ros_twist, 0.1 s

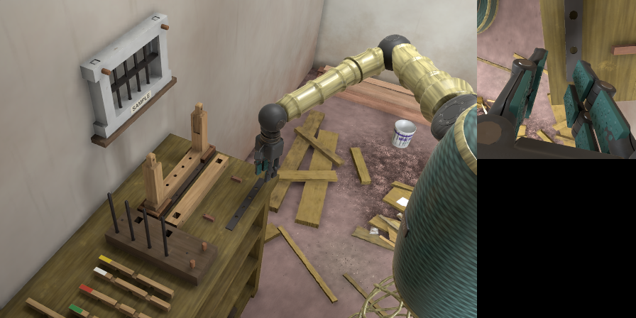R 535 -416 98, 0 0 -100, 79 -62 0, 31. Base. Camera 489 704 1214, 9 -72 -69, -98 -17 4

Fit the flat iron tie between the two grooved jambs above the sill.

twist: {linear: {x: 0.049, y: 0.055, z: -0.049}, angular: {x: -0.01, y: 0.02, z: 0.70}}
gripper: {position: 0.031}
cmd_vel: {linear: {x: 0.000, y: 0.000}, angular: {z: 0.00}}
